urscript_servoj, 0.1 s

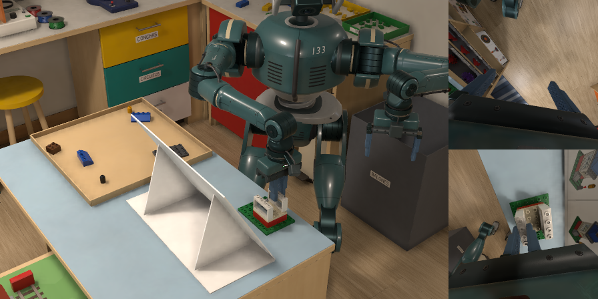R joints 97 5 -95 59 -81 90 9, 551 -3 73, 0 0 -100, 70 -71 0, 14. L joints 110 65 -96 115 -77 98 -129, 393 282 131, 0 0 -100, 0 100 0, 110. Torso joints 270. Base. Camera 1854 100 1079, -82 -15 -55, -18 98 0
servoj([1.6925, 0.0786, -1.6642, 1.0227, -1.4193, 1.5624, 0.1630]) # right
rq_move(221) # right
servoj([1.9280, 1.1304, -1.6764, 2.0148, -1.3395, 1.7018, -2.2485]) # left
rq_move(0) # left
set_torso([0.270])
set_base([0.000, 0.000, 0.0000])

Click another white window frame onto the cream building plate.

servoj([1.6879, 0.0791, -1.6665, 1.0247, -1.4224, 1.5574, 0.1633]) # right
rq_move(254) # right
set_base([0.000, 0.000, -0.0002])
